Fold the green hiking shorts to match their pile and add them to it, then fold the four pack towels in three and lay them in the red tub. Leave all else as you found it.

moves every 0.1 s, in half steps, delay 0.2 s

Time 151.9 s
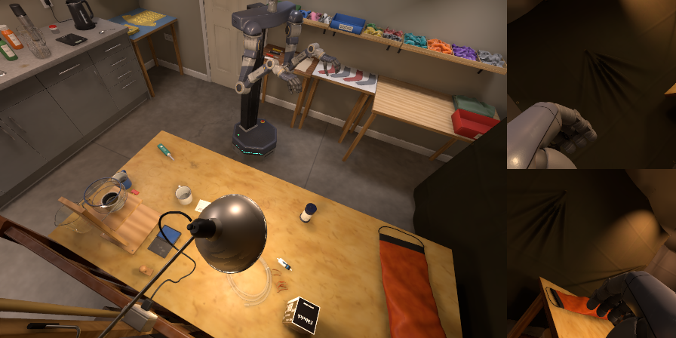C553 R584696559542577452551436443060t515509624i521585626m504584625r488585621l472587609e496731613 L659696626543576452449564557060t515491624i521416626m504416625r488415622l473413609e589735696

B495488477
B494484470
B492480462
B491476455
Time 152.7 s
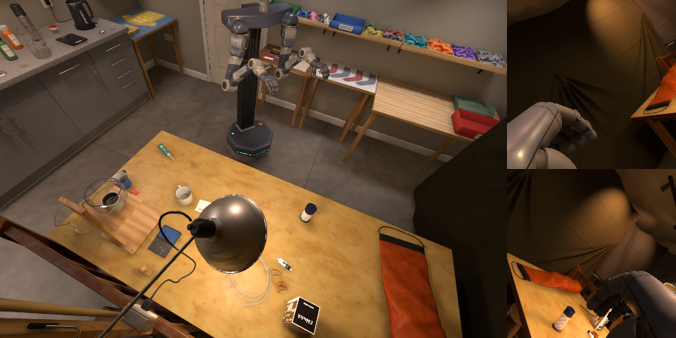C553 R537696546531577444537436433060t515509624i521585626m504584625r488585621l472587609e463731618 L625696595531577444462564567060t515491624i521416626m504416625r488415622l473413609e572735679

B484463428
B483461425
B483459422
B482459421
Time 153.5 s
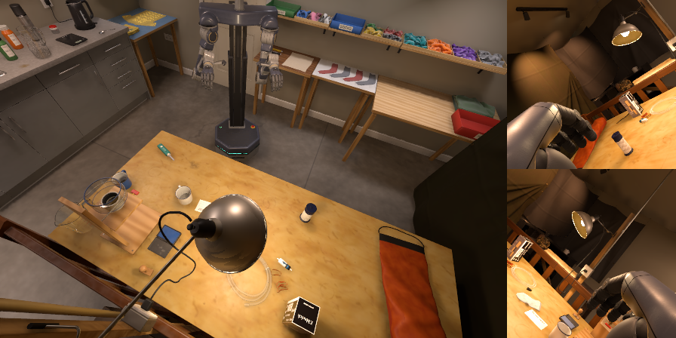C553 R434696554502577436503436423060t515509624i521585626m504584625r488585621l472587609e402731652 L534696558503577436497564576060t515491624i521416626m504416625r488415622l473413609e526735657

B482460423
B483461425
B484463429
B485465434
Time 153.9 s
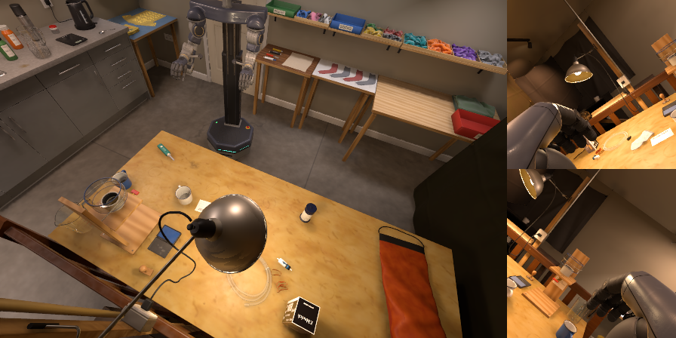C553 R386696577487577437484436425060t515509624i521585626m504584625r488585621l472587609e378731680 L484696557487577437515564575060t515491624i521416626m504416625r488415622l473413609e500735655

B487468439
B488471444
B489474450
B491477456
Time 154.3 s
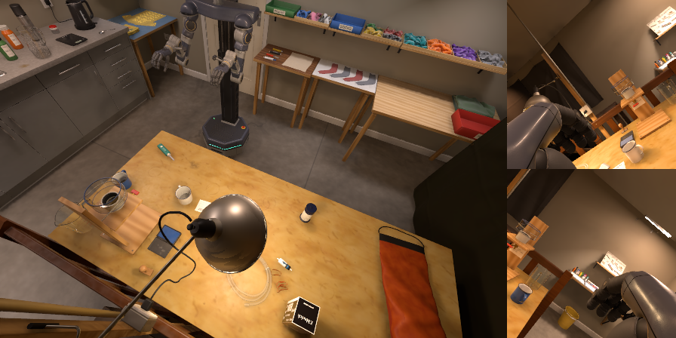C553 R352696604475577441470436429060t515509624i521585626m504584625r488585621l472587609e364731705 L444696564475576441530564571060t515491624i521416626m504416625r488415622l473413609e479735657

B493481463
B494485471
B496489479
B498493487
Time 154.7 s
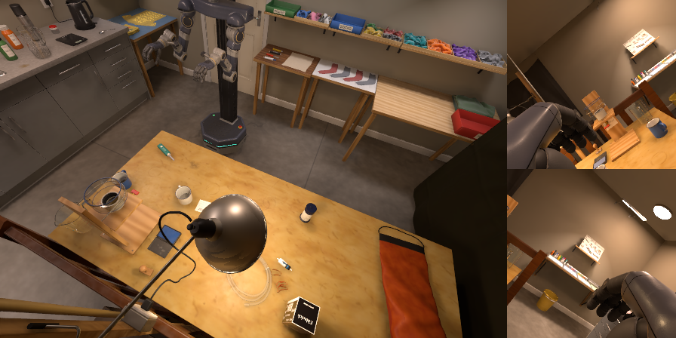C553 R334696623468577444462436433060t515509624i521585626m504584625r488585621l472587609e358731722 L421696573468576444538564567060t515491624i521416626m504416625r488415622l473413609e467735661

B499496495
B501497499
B504493501
B508487502
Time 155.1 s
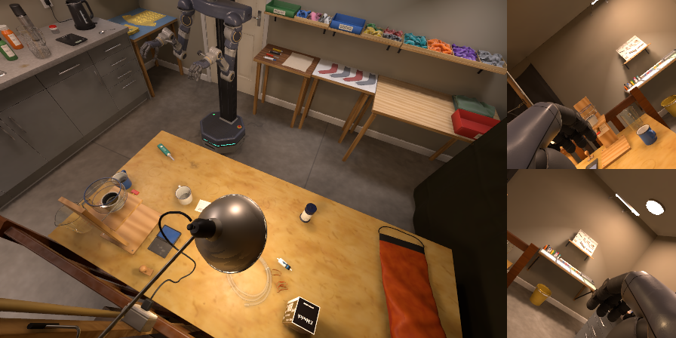C553 R331696627467577445460436434060t515509624i521585626m504584625r488585621l472587609e356731726 L417696574467576445539564566060t515491624i521416626m504416625r488415622l473413609e464735662

B511480503
B514475503
B517470504
B519465504
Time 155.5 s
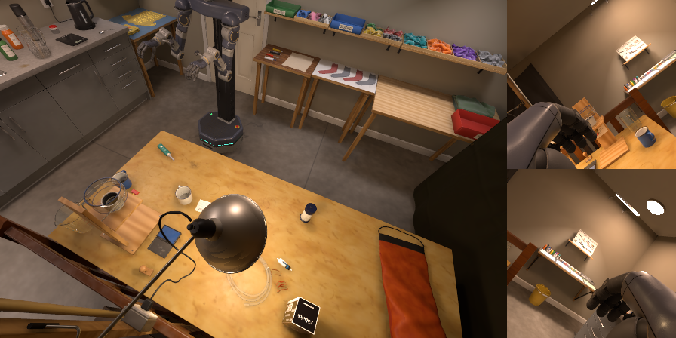C553 R323696626467577445461436434060t515509624i521585626m504584625r488585621l472587609e347731725 L409696574467576445539564566060t515491624i521416626m504416625r488415622l473413609e455735662

B522460505
B525456505
B527453506
B528449506
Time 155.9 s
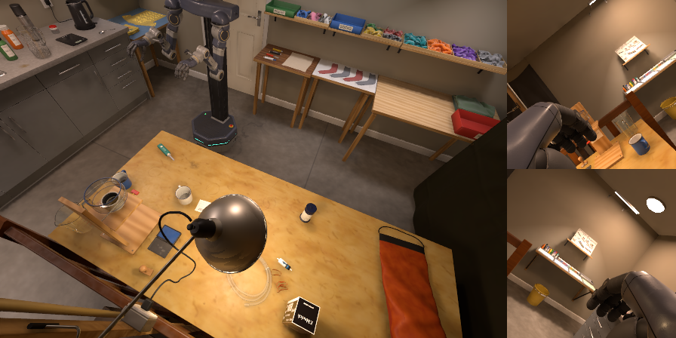C553 R304696625468577445462436433060t515509624i521585626m504584625r488585621l472587609e327731724 L391696575468576444538565566060t515491624i521416626m504416625r488415622l473413609e436735663

B530446507
B532443507
B534441507
R500500502 B534440507
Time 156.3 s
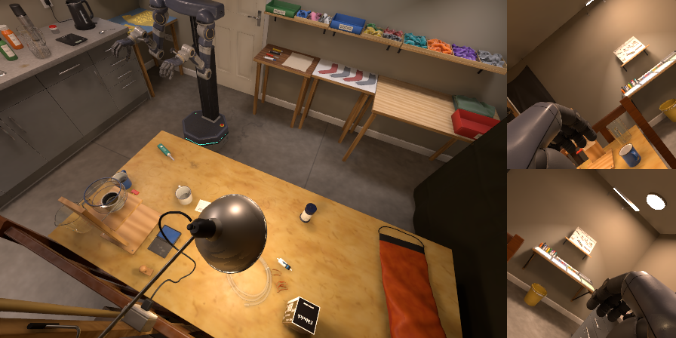C553 R278696623469577444463436433060t515509624i521585626m504584625r488585621l472587609e299731723 L366696574469576443536565567060t515491624i521416626m504416625r488415622l473413609e409735664

B534439508
B535438508
B535438507
B534439507
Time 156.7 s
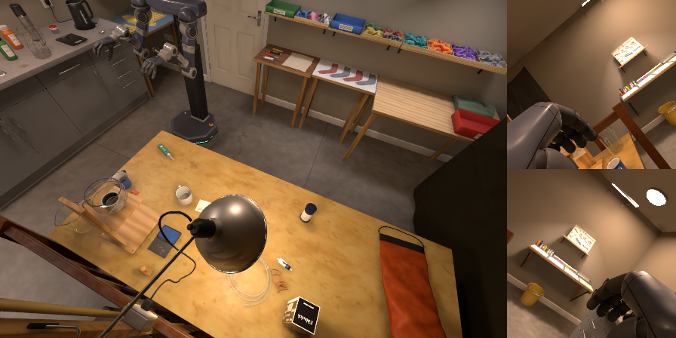C553 R249696619470577443465436432060t515509624i521585626m504584625r488585621l472587609e268731720 L338696573471576443535564568060t515491624i521416626m504416625r488415622l473413609e379735663

B534440507
B533442507
B531444507
B530447507
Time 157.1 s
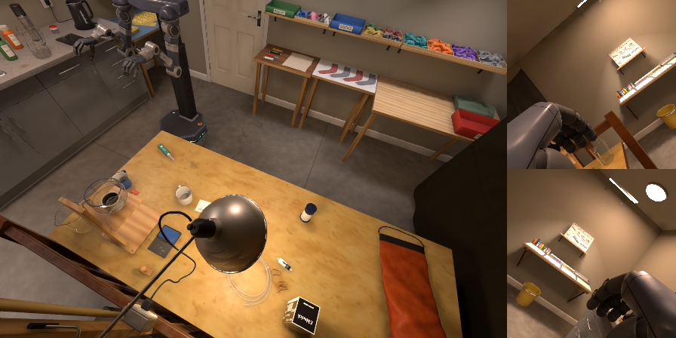C553 R220696616472577443466436431060t515509624i521585626m504584625r488585621l472587609e237731717 L310696572472576442533564569060t515491624i521416626m504416625r488415622l473413609e349735663

B528450506
B526454506
B524458505
B521462504
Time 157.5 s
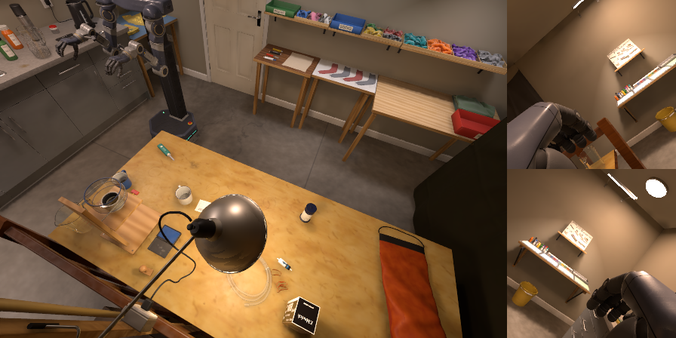C553 R196696612473577442468436430060t515509624i521585626m504584625r488585621l472587609e211731714 L286696570473576441532564569060t515491624i521416626m504416625r488415622l473413609e324735662

B518467504
B516472504
B513477503
B510483502
